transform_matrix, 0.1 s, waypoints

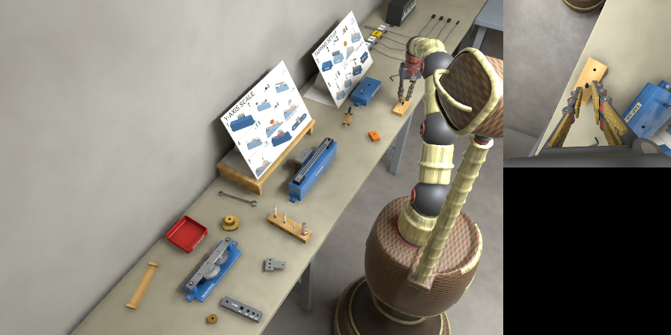R 311 -676 67, 1 -1 -100, 91 42 0, 20. Base. Camera 13 1050 1472, 38 -54 -75, -86 -51 -7
matrix: -0.422 0.907 0.005 0.311 0.907 0.422 -0.008 -0.676 -0.009 0.002 -1.000 0.067; gripper: 0.020
base: 0.000 0.000 0.000

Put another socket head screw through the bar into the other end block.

matrix: -0.422 0.907 0.007 0.310 0.907 0.422 -0.011 -0.677 -0.013 0.001 -1.000 0.050
base: 0.000 -0.001 0.000
